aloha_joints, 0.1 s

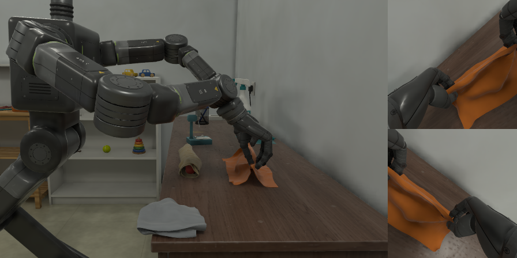R joints 66 40 -70 96 41 -69 57, 572 -169 862, 0 5 -100, 100 0 0, 0, tips 17 40 123, 21 55 125, 4 54 125, -13 50 122, -28 52 109. L joints 101 16 -121 84 61 -45 80, 588 27 862, -1 -5 -100, -99 15 0, 0, tips 16 -41 122, 21 -56 125, 4 -55 124, -12 -52 121, -28 -54 109. Torso joints 279. Base. Camera 374 -993 1108, 4 98 -18, 100 -3 1
[1.764, 0.281, -2.116, 1.460, 1.060, -0.778, 1.403, 0.00, 0.016, -0.041, 0.122, 0.021, -0.056, 0.125, 0.004, -0.055, 0.124, -0.012, -0.052, 0.121, -0.028, -0.054, 0.109, 1.153, 0.697, -1.224, 1.671, 0.722, -1.205, 0.991, 0.00, 0.017, 0.040, 0.123, 0.021, 0.055, 0.125, 0.004, 0.054, 0.125, -0.013, 0.050, 0.122, -0.028, 0.052, 0.109, 0.279, 0.000, 0.000, 0.000]

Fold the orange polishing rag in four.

[1.795, 0.294, -2.103, 1.507, 1.070, -0.814, 1.419, 0.00, 0.017, -0.055, 0.117, 0.020, -0.048, 0.122, 0.005, -0.052, 0.124, -0.012, -0.052, 0.121, -0.028, -0.055, 0.109, 1.171, 0.715, -1.212, 1.703, 0.753, -1.226, 0.972, 0.00, 0.017, 0.055, 0.117, 0.020, 0.046, 0.122, 0.004, 0.049, 0.123, -0.013, 0.050, 0.122, -0.028, 0.052, 0.109, 0.279, 0.000, 0.000, 0.000]
